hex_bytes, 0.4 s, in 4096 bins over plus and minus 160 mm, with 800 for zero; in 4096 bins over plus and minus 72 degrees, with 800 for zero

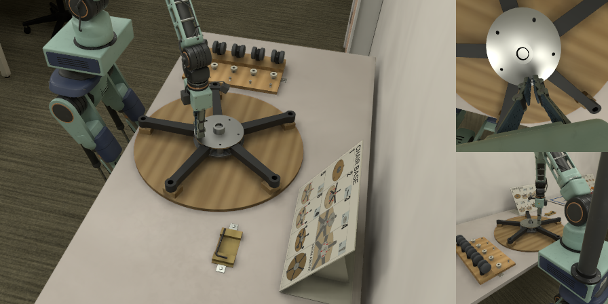R -76 1038 1158, 0 100 0, 36 0 -93, 8. Base. Camera 1116, 1 70 71, 100 -1 0

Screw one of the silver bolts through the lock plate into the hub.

7FF7FA8027FD80FB69D57800800800
